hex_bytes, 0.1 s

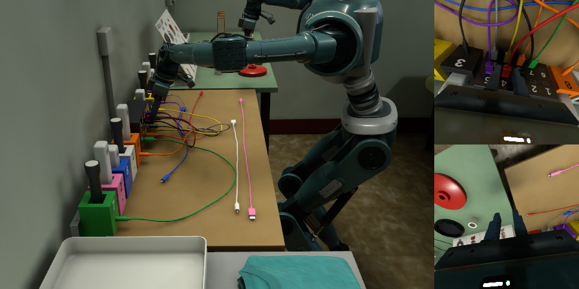R 104 459 1885, -21 98 3, -12 1 -99, 26. L -216 548 1379, -35 94 1, -1 0 -100, 26. Base. Camera 638, -1 43 90, 100 2 0

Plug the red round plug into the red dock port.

7B68338498277F28A3C4883B80071280680E81CC40800800800
